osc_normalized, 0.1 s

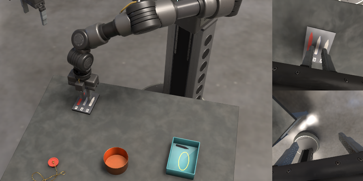R 523 -358 226, 0 0 -100, 0 -100 0, 110. L 586 -11 39, 0 0 -100, -41 91 0, 22. Camera 1247 854 1275, -50 -44 -75, -67 74 0

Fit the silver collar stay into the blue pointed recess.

[0.000, 0.000, 0.000, 0.000, 0.000, 0.000, -1.00, 0.002, 0.000, 0.122, 0.000, 0.000, 0.000, 0.45]
